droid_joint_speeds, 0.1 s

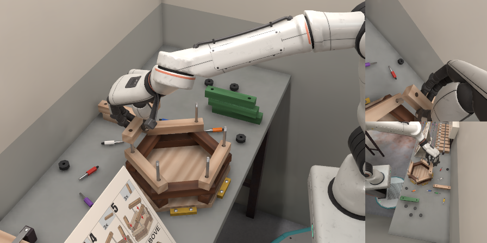R joints -11 10 98 -57 57 27, 678 0 181, -4 -31 -95, 96 -27 4, 23, tips 21 43 176, 34 88 178, 10 88 178, -14 61 79, -31 59 73. Torso joints 404. Base. Camera 424 879 969, 11 -75 -65, -99 -15 0

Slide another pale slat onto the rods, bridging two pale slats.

[-0.02, -0.01, 0.03, -0.02, 0.00, 0.04, 0.94, 0.000, 0.000, 0.000, 0.000, 0.000, 0.000, 0.000, 0.000, 0.000, 0.000, 0.000, 0.000, 0.000, 0.000, 0.000, 0.000, 0.000, 0.000, 0.00]
